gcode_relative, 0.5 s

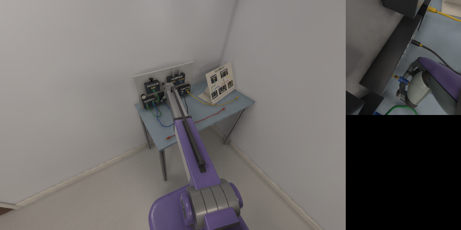R 867 -93 47, 26 60 -75, 15 -80 -59, 0, tips 18 35 105, 19 58 103, 7 33 70, -8 29 64, -17 31 56. Base. Camera 32 141 775, 65 -26 -72, -37 -93 0

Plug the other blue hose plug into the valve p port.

G91 G1 X4.1 Y-0.3 Z0.2 A0.0 B0.0 C0.0 S0.4
M100 (thumb) -0.1 2.7 -2.0
M100 (index) 1.0 -3.7 -1.5
